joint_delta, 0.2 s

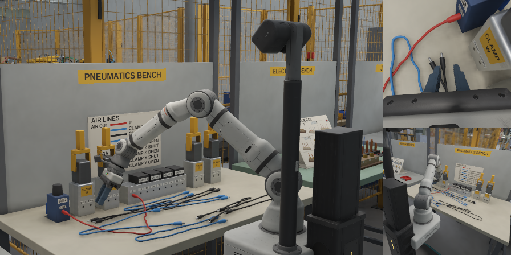R joints -27 43 84 37 38 -75, 644 384 76, 13 47 -87, 97 -25 1, 24. Torso joints 479. Base. Camera -955 1321 633, 74 -65 -15, -66 -75 0

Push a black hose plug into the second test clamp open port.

R499503496506505489500 B500500500
